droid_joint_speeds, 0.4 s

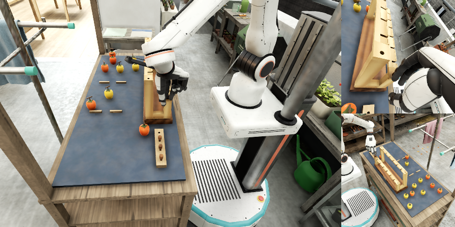R joints -21 10 118 -53 99 120, 432 33 986, 0 0 -100, -51 -86 0, 29, tips 21 41 176, 34 92 178, 9 92 178, -14 57 94, -31 56 84. Torso joints 541. Base. Camera 536 713 1484, -14 -75 -64, -99 14 6

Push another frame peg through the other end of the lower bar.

[-0.28, 0.49, -0.33, 0.19, -0.10, 0.30, 0.78, 0.000, 0.000, 0.000, 0.000, 0.000, 0.000, 0.000, 0.000, 0.000, 0.000, 0.000, 0.000, 0.000, 0.000, 0.000, 0.000, 0.000, 0.000, 0.000]
